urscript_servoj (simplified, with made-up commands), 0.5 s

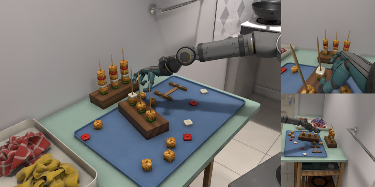R joints 36 47 70 91 -32 21 41, 584 238 108, -5 69 -73, 100 8 0, 33, tips 12 8 91, 13 71 91, 6 36 63. Torso joints 384. Base. Camera -141 634 578, 75 -42 -51, -51 -86 -5
servoj([0.6220, 0.8263, 1.2187, 1.5795, -0.5585, 0.3684, 0.7229])
rq_move(149)
set_thumb([0.012, 0.008, 0.091])
set_index([0.013, 0.071, 0.091])
set_middle([0.006, 0.036, 0.063])
set_torso([0.384])
set_base([0.000, 0.000, 0.0000])

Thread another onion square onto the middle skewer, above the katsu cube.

servoj([0.8590, 1.1757, 1.5656, 1.5432, -0.5755, 0.9359, 0.0010])
rq_move(159)
set_thumb([0.013, 0.010, 0.091])
set_index([0.013, 0.069, 0.091])
set_middle([0.005, 0.036, 0.062])
set_base([0.000, 0.000, -0.0001])
